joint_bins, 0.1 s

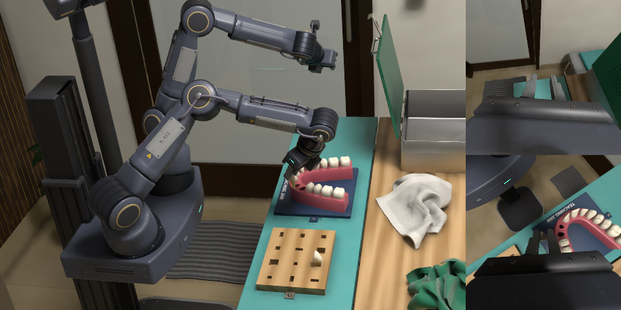R joints 128 -72 115 62 57 106 31, 460 61 131, -48 26 -84, 49 87 -1, 16. L joints -20 24 -42 89 120 -53 91, 504 513 237, 17 74 -64, 97 -23 0, 27. Torso joints 450. Base. Camera 817 -1501 1195, -27 81 -52, 96 24 -12

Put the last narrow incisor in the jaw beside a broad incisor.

128 128 130 130 137 125 140 29 128 128 128 128 128 128 128 62 128 128 128 128
